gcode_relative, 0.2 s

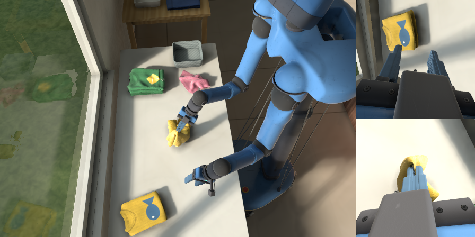R 519 72 241, 51 24 -83, 82 -44 37, 3. L 471 385 260, 57 -10 -82, -82 5 -57, 49. Base. Camera 497 988 1676, 1 -56 -83, -100 4 -5

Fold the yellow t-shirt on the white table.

T1 G91 G1 X0.0 Y0.0 Z0.0 A0.0 B0.0 C0.0 S0.0
